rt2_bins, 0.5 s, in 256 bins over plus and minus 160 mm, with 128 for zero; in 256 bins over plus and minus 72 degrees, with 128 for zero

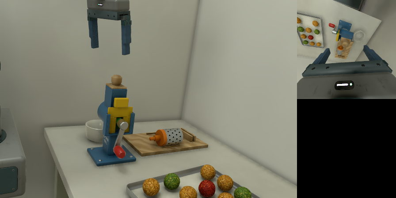R 388 16 321, 17 7 -98, -35 94 1, 110. Camera 96 -673 374, 52 82 -24, 86 -50 12

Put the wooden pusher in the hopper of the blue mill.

1 128 128 128 128 128 128 1
